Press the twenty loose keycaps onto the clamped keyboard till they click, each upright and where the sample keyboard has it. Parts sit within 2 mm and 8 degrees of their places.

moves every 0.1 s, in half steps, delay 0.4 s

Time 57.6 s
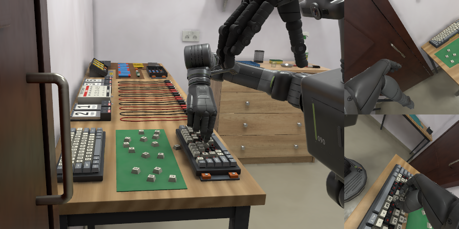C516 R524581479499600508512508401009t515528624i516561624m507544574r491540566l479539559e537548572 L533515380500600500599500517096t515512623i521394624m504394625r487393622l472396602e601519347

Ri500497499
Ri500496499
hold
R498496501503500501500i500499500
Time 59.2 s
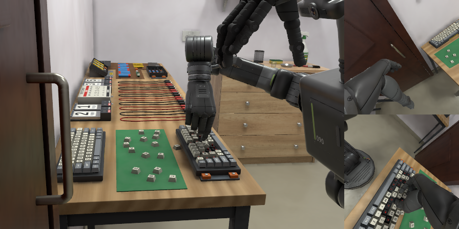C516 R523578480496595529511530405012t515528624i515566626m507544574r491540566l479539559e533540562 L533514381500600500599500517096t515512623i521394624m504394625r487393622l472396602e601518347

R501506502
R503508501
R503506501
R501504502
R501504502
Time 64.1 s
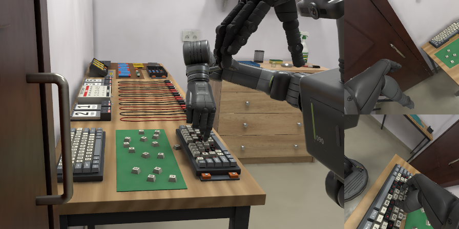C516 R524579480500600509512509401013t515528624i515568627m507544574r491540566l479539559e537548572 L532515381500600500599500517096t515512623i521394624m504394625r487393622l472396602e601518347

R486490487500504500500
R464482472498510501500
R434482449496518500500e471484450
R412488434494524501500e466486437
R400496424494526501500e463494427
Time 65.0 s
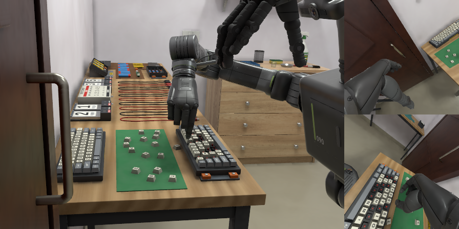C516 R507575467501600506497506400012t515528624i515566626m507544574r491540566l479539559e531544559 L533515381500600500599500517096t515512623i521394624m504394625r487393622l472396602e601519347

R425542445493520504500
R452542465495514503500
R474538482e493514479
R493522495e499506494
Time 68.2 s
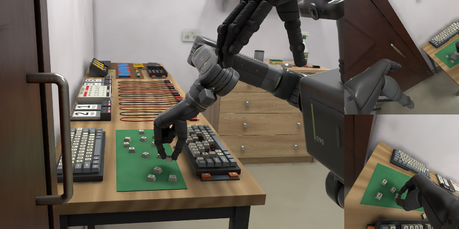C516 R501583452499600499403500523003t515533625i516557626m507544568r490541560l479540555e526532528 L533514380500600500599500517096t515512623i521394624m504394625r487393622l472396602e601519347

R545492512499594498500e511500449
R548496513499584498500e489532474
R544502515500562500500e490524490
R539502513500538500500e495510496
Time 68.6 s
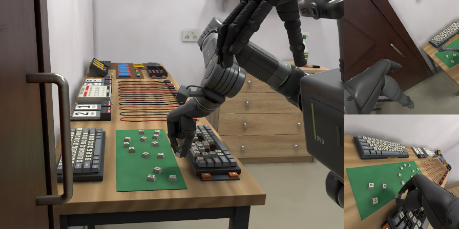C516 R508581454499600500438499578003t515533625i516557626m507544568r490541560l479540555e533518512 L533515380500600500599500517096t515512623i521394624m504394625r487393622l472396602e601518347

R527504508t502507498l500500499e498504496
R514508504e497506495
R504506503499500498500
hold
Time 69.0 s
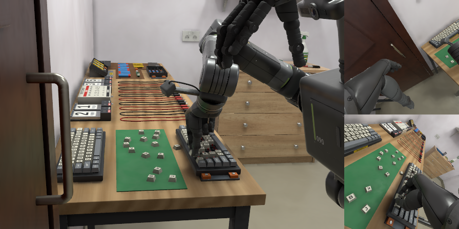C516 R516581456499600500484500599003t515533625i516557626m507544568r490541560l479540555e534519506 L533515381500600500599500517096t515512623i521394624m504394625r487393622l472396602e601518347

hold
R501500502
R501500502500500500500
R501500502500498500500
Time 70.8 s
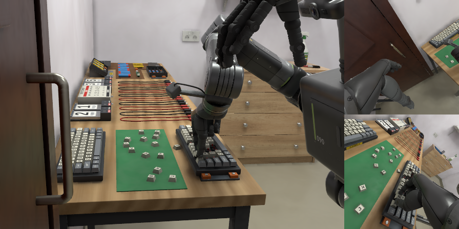C516 R519582458500600500484500599005t517531625i516558626m507544568r490541560l479540554e535517507 L533515381500600500599500517096t515512623i521394624m504394625r487393622l472396602e601518347

Rt499496499i499505499m500499503r500500502l501499503
R503496496496500500500t499498500i499503500m500500502l500500502
R503488489490500498500t500503500i500499500m499501502r500499503l500500502e507488501
R505484484487500498500t500507499i501494499m500501500r499500500l500501500e510484502
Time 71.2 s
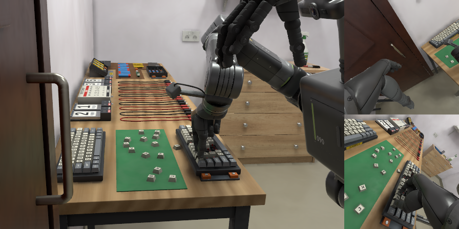C516 R519582458500600500484500599013t516527625i515566625m507543570r490541562l478539556e535517507 L533515381500600500599500517096t515512623i521394624m504394625r487393622l472396602e601518347

R506488481486500499500i501494499m500500497r499500498l500501498e506490499
R508500485488500499500t500500501i500500501m500500501r500500501l500500501
R503510494t500499501i500502501
R502520499t500502500i500498500m499500500r500501500l501500500
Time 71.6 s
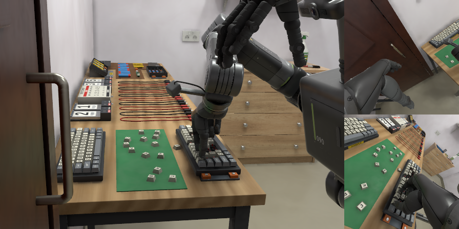C516 R519581456501600496484504599015t515526624i515568625m506543573r490540565l479539559e536516507 L533515381500600500599500517096t515512623i521394624m504394625r487393622l472396602e601518347

R501528502t499500500i499500500m500500501r500500501l501500500
R503532501t500499500
R501530497l500500501
R502520495
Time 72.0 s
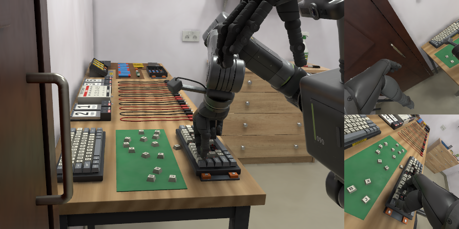C516 R520581453501600490484510598011t515528624i516565625m506543573r490540565l479539559e536515507 L533515381500600500599500517096t515512623i521394624m504394625r487393622l472396602e601518347

R502504495
R502488495i499504502e507488501
R502474499i499505502e513478500
R504468503e513478500
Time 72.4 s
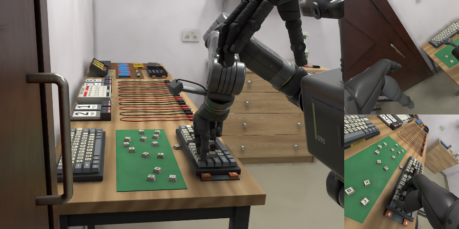C516 R520582454500600492484508598009t515528624i516561623m506543574r490540566l479539559e536516507 L533514381500600500599500517096t515512623i521394624m504394625r487393622l472396602e601518347

R505478504i500499500
hold
hold
hold
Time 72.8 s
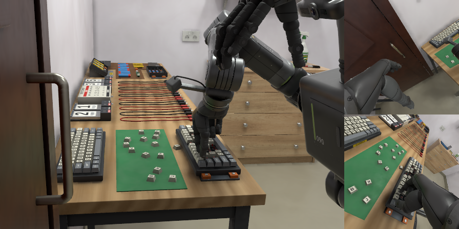C516 R520579453501600491484509598012t515528624i515567626m506543574r490540566l479539560e537514506 L532515380500600500599500517096t515512623i521394624m504394625r487393622l472396602e601519347

R490488510500504500500
R476480522502508499500e507488501
R449482541506516499500e511484503
R431492553509522500500e509488495
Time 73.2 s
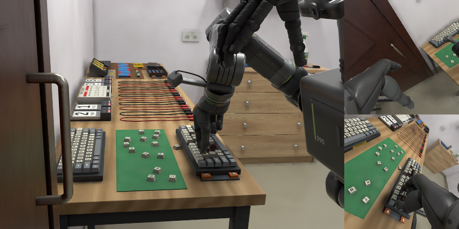C516 R520578453501600490484510598012t515528624i515566626m506543574r490540566l479539560e538512507 L533514381500600500599500517096t515512623i521394624m504394625r487393622l472396602e601518347

R419508560510524502500e496506497
R420520559508524502500e484522495
R433538549507520501500
R450546538507516501500
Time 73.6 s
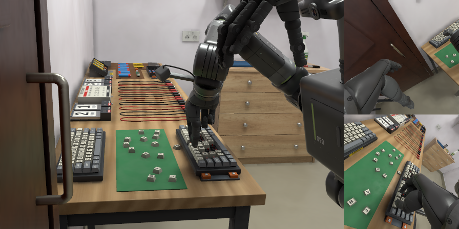C516 R513575458501600493491507599012t515528624i515566626m506543574r490540566l479539560e539510508 L533514381500600500599500517096t515512623i521394624m504394625r487393622l472396602e601518347

R472544524
R488534511501504502500
R498518505
hold
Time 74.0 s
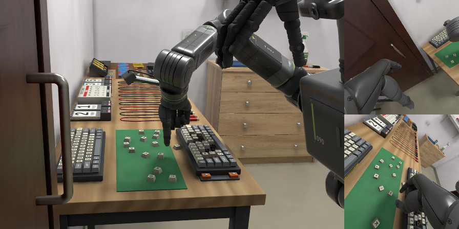C516 R497582469501600499508501600012t515528624i515566626m506543574r490540566l479539560e536515508 L533515381500600500599500517096t515512623i521394624m504394625r487393622l472396602e601518347

hold
hold
R501516502500502500500t500502500i501495499
R501528502t500504500i501493500
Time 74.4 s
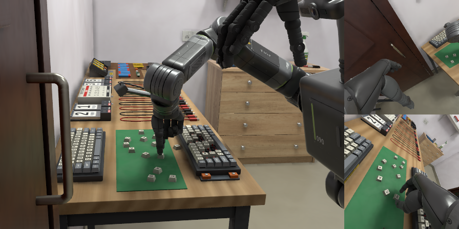C516 R495587471500600500510500600012t515528624i515566626m506543574r490540566l479539560e534518508 L533514381500600500599500517096t515512623i521394624m504394625r487393622l472396602e601518347

R501524502500502500500t500504500
R501508502t500504500i500495500
Rt500504500i501494500
R501502502t500502500
R503492501t500503499i501494498m500500499r500500499l500500499
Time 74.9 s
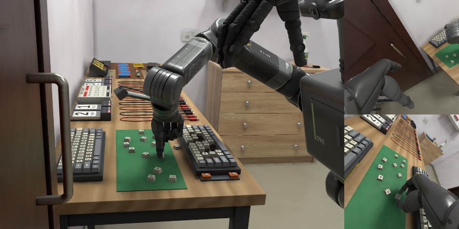C516 R495590471500600500511500599008t515530624i516562625m506543574r490540566l479539560e533520508 L533515381500600500599500517096t515512623i521394624m504394625r487393622l472396602e601518347

R504480500500498500500t500504498i501494497m500500497r500500497l500500497
R515472499500490500500t501508498i501493498
R530470497500476500500m500500497r500500497l501500497e519464510
R542470493500452500500m500500497r500500497
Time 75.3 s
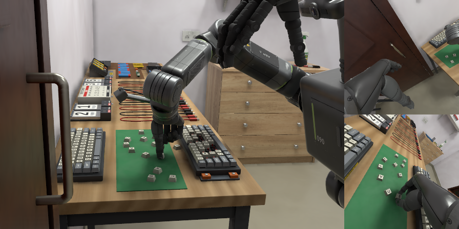C516 R495590471500600500511500599004t515532625i516559627m506543574r490540566l479539560e533520508 L533514381500600500599500517096t515512623i521394624m504394625r487393622l472396602e601518347

R545470492500430500500
R544472492500412500500m500501498r500501498l500501499
R540476494500404500500e525456555
R538486495500400500500e520466562
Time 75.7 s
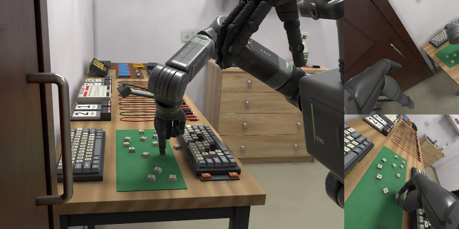C516 R497586470500600500504500600002t515533624i516557626m506543571r490540563l479539557e535516509 L533515380500600500599500517096t515512623i521394624m504394625r487393622l472396602e601518347

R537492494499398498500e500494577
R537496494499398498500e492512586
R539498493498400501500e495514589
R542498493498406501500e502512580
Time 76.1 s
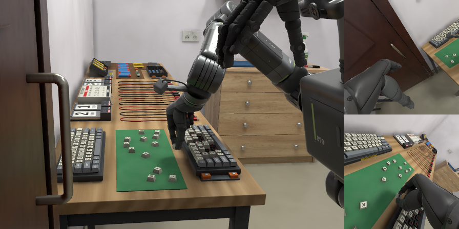C516 R506581468500600500451500587003t515533624i516557626m507544568r490541560l479540555e540507517 L533515380500600500599500517096t515512623i521394624m504394625r487393622l472396602e601518347

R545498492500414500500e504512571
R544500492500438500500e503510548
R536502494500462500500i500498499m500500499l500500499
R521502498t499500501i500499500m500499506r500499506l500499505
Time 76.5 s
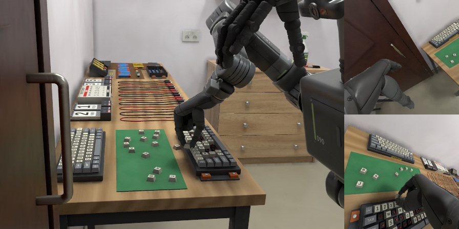C516 R513581467500600500406500535003t515533624i516557626m507544568r490541560l479540555e540507533 L533515381500600500599500517096t515512623i521394624m504394625r487393622l472396602e601519347

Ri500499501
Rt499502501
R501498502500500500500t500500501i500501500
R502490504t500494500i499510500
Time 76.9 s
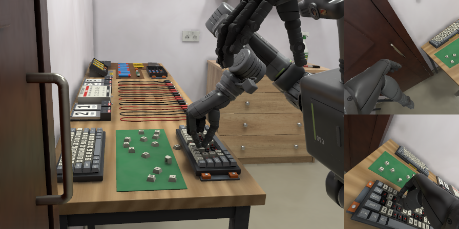C516 R522581465500600501401500488000t516539623i517551625m507544568r490541560l479540554e541508543 L533515381500600500599500517096t515512623i521394624m504394625r487393622l472396602e601519347

R501480502t500488499i498517500
R475480500487484493500t500489500i499513500
R440488498472460486500t500493500
R414498501460444481500
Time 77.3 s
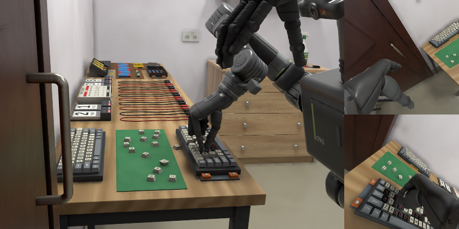C516 R522581465500600501401500488000t515538625i517552626m507543574r490540566l479539560e541508543 L533515380500600500599500517096t515512623i521394624m504394625r487393622l472396602e601519347

R405500501456438481500e486606592
R404500499456440481500e482608560
R407496496457442482500e469626526
R424512498463454486500e464634506
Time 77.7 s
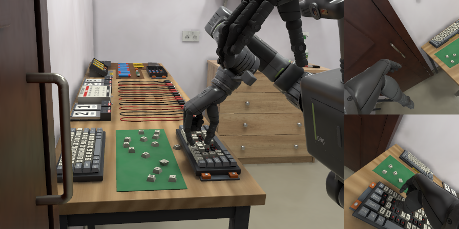C516 R517578464505600493403503476013t515527624i515567626m507543574r490540566l479539560e540514552 L533515380500600500599500517096t515512623i521394624m504394625r487393622l472396602e601518347

R458538502478474493500e478602501
R489548501e491554500
R503528501
hold
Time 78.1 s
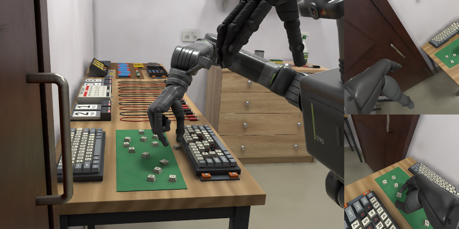C516 R500578462527592472422504438014t515526624i515567626m507543574r490540566l479539560e535536564 L533515381500600500599500517096t515512623i521394624m504394625r487393622l472396602e601519347

hold
hold
hold
hold
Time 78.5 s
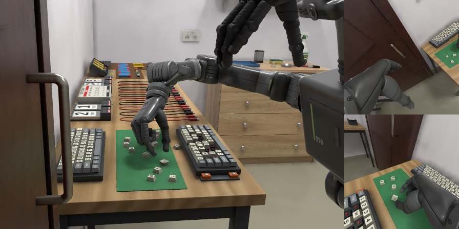C516 R494585462533588467429500429014t515526624i515567626m507543574r490540566l479539560e533549565 L533514381500600500599500517096t515512623i521394624m504394625r487393622l472396602e601519347

R509510495499502498500t500505500i500495500
R515522490
R517528489t500505500i500494500
R511520492t500504500i500494500
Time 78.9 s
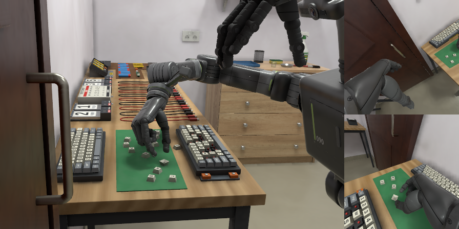C516 R494585462533588467429500429014t515526624i515567626m507543574r490540566l479539560e533549565 L533515381500600500599500517096t515512623i521394624m504394625r487393622l472396602e601519347

R507510496t500504500i501494500
R504504498t500502499i501497499
Rt500506498i501493497m500500499r500500499l500500499
Rt500509497i501491496m500500497r500500497l501500497
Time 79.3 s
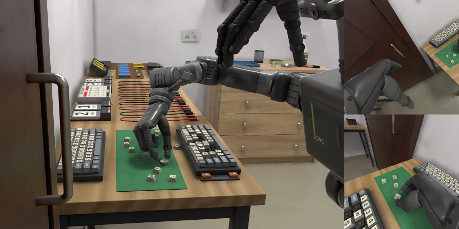C516 R496589460533588466429500430007t515531624i516562626m507543574r490540566l479539560e532550564 L533515381500600500599500517096t515512623i521394624m504394625r487393622l472396602e601519347

Ri501492497
R501498502i501493498m500500497r500500497l501501497
R501488502m500500497r500500497
R503478501502500504500m500500497l500500498
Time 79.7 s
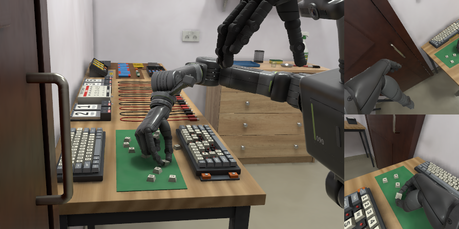C516 R497590459533588466429500430006t515531624i516560626m507543574r490540566l479539559e532551564 L533514381500600500599500517096t515512623i521394624m504394625r487393622l472396602e601519347

R505476497519500519500t501507498i501495498m500500497r500500497l500500498
R510482493538500536500t501501500i500499500m500500497l500500498
R511488492548500547500t501500500i500500501r499501499l500501499e493418454
R511492492552500550500m499500500r499502500e494418442
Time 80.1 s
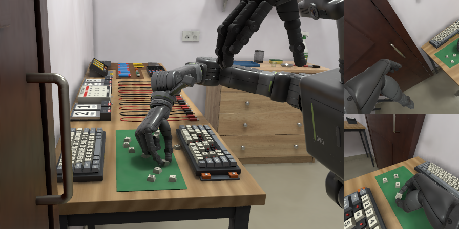C516 R497590459534588466429500430004t515532624i516558625m507544570r491540562l479540556e532551564 L533515381500600500599500517096t515512623i521394624m504394625r487393622l472396602e601519347

R510494493552500550500t500502500i500498500m500500501l500500501e494424430
R510494490552500550500t500503500i500497499r500501501
R511496492552500550500t500502500i500498499m500500501
R511498492550500550500t501503499
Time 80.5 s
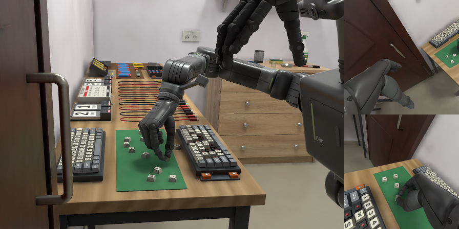C516 R497587459510599490429500430000t515535623i516556625m507544566r490540559l479541553e531536556 L533515381500600500599500517096t515512623i521394624m504394625r487393622l472396602e601519347

R511500494550500550500
R511502494548500547500e509456395
R507510496532500530500i500498500e506478422
R504520500514500513500
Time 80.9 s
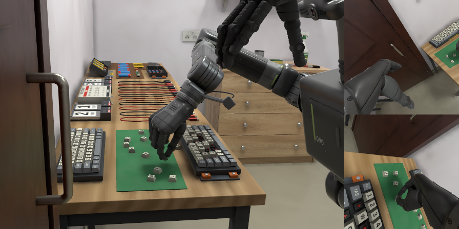C516 R498586458481596521428500430000t515535624i516555625m507544567r490542560l478540554e531526544 L533515381500600500599500517096t515512623i521394624m504394625r487393622l472396602e601519347

R502524504
R500518504
R501510502i500497499
hold
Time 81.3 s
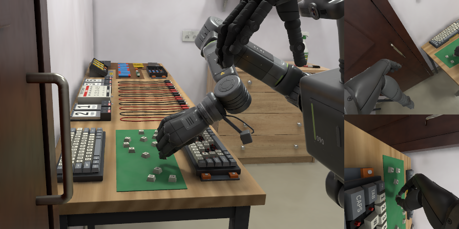C516 R498586458454576547428500430000t515535624i516556625m506544568r490542560l478540554e532518526 L533514380500600500599500517096t515512623i521394624m504394625r487393622l472396602e601518347

hold
hold
hold
R502498504t500502500i500499499m500500501r500500501l501500501
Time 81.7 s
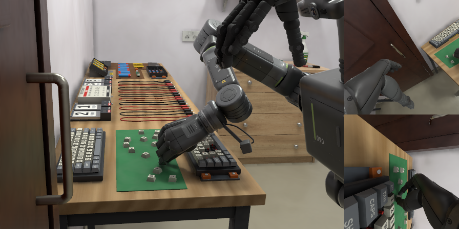C516 R498590458453575548428500430000t515535624i516555625m506544568r490542560l478540554e531520524 L533515381500600500599500517096t515512623i521394624m504394625r487393622l472396602e601518347

Rt501498500i500504500m500500502r500500502l501499502
R500496504t500493501i499510501m500498504l501498503
Rt500490501i499512501m500499504r500500502l500498503
R501496502m500499503r500500502l500500502
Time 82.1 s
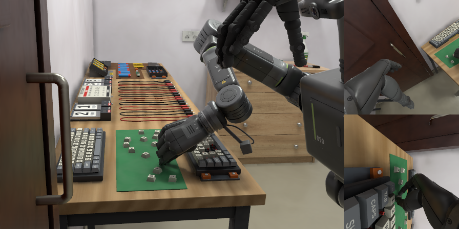C516 R498591458453575548428500430000t515535624i516555625m506544568r490542560l478540554e531521524 L533515381500600500599500517096t515512623i521394624m504394625r487393622l472396602e601518347

R503496501m500501502r500500502
R503484501t500499500r500500502l500500501
R501472502496500497500m500501501l500500501
R495464507481500481500r500499501
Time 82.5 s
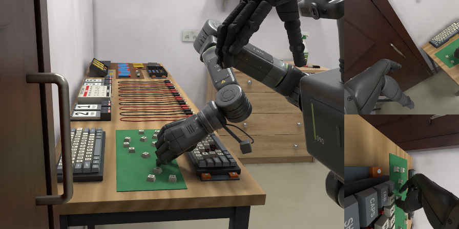C516 R498590458454575548428500430011t515528624i516565626m506542572r490541563l479538558e531521525 L533515381500600500599500517096t515512623i521394624m504394625r487393622l472396602e601518347

R491466514462500464500r500499501
R489476517452500453500e499532605
R489488517448500450500e502542601
R487496514448500450500
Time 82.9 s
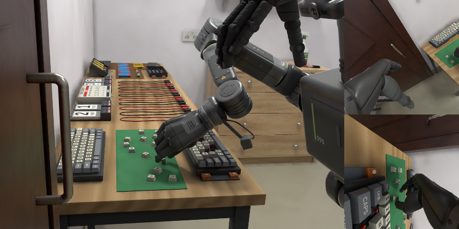C516 R498587458455576546428500430015t515526625i515567626m506543574r490541565l479539559e531519526 L533515380500600500599500517096t515512623i521394624m504394625r487393622l472396602e601518347

R487498514447500451500
R488498516447500451500
R489500517449500452500
R489502517448500450500
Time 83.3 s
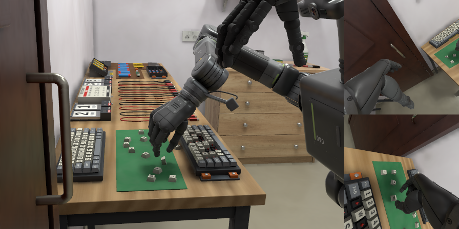C516 R497584460483597518428501430015t515526625i515568626m506543574r490540566l479539559e531524544 L533515381500600500599500517096t515512623i521394624m504394625r487393622l472396602e601518347

R490502515450500454500
R492502511469502471500
R497500504487502489500
hold
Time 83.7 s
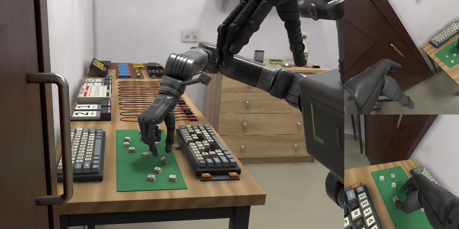C516 R496585461517597483429500430015t515526625i515568626m506543574r490540566l479539559e532538559 L533514381500600500599500517096t515512623i521394624m504394625r487393622l472396602e601519347

R504498500500500500500
R503498501
R500498500500482500500t500501500i500499500
R495498496500452500500e478522459
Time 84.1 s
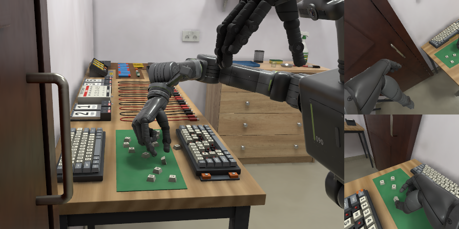C516 R495585462532588466428500431015t515526625i515568626m506543574r490540566l479539559e533549565 L533514381500600500599500517096t515512623i521394624m504394625r487393622l472396602e601519347

R495500491500426500500
R495498491500416500500
R497498490500414500500
R497496490500414500500
